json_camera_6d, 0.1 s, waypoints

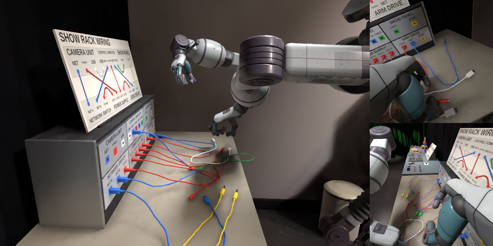R 19 -179 1198, 40 91 0, -50 22 -84, 21, tips 24 29 134, 25 87 135, 9 54 93. L 186 67 1250, 3 89 46, 99 3 -12, 15, tips 24 -33 133, 25 -83 135, 9 -54 93. Base. Camera 1275, -1 -96 -26
{"right": {"position": [0.019, -0.179, 1.198], "rotation": [0.767, -0.338, -0.546, -0.499, 0.223, -0.838], "gripper": 0.021, "thumb": [0.024, 0.029, 0.134], "index": [0.025, 0.087, 0.135], "middle": [0.009, 0.054, 0.093]}, "left": {"position": [0.186, 0.067, 1.250], "rotation": [0.121, -0.460, 0.880, 0.992, 0.025, -0.124], "gripper": 0.015, "thumb": [0.024, -0.033, 0.133], "index": [0.025, -0.083, 0.135], "middle": [0.009, -0.054, 0.093]}, "base": [0.000, 0.000, 0.000]}

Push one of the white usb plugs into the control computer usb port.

{"right": {"position": [0.019, -0.178, 1.199], "rotation": [0.763, -0.334, -0.554, -0.509, 0.218, -0.833], "gripper": 0.021, "thumb": [0.024, 0.029, 0.134], "index": [0.025, 0.088, 0.135], "middle": [0.009, 0.054, 0.093]}, "left": {"position": [0.187, 0.062, 1.253], "rotation": [0.122, -0.461, 0.879, 0.992, 0.026, -0.124], "gripper": 0.014, "thumb": [0.024, -0.033, 0.133], "index": [0.025, -0.083, 0.135], "middle": [0.009, -0.054, 0.093]}, "base": [0.000, 0.000, 0.000]}
